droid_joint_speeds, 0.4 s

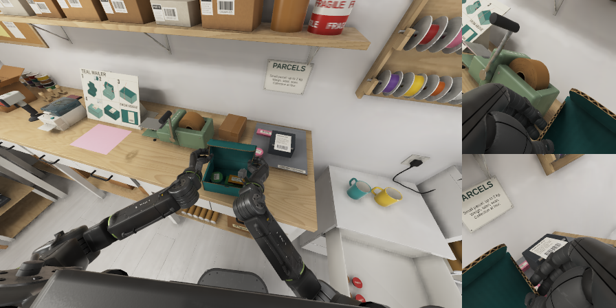R joints 3 5 -42 118 -53 -70 130, 499 -34 1027, 84 42 -34, 45 -89 0, 7, tips 13 35 102, 18 56 106, 3 54 106, -11 48 102, -23 49 92. L joints 16 42 -48 125 -26 -62 147, 517 128 1026, 72 -61 -35, -65 -76 0, 11, tips 13 -34 104, 17 -59 105, 3 -57 106, -11 -49 102, -23 -52 92. Torso joints 816. Base. Head 6 49. Camera 130 8 1483, 66 6 -75, 10 -100 0

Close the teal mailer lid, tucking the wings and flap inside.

[-0.07, 0.01, -0.03, 0.01, -0.06, 0.01, 0.04, 1.00, 0.000, 0.003, -0.001, -0.001, -0.003, -0.001, 0.001, -0.003, -0.001, 0.000, 0.000, 0.000, 0.000, 0.000, 0.000, -0.08, 0.02, -0.01, 0.03, -0.07, 0.00, 0.03, 1.00, 0.000, 0.000, 0.000, 0.000, 0.000, 0.000, 0.000, 0.000, 0.000, 0.000, 0.000, 0.000, 0.000, 0.000, 0.000, 0.000, 0.000, 0.000, 0.000, 0.00, 0.00]
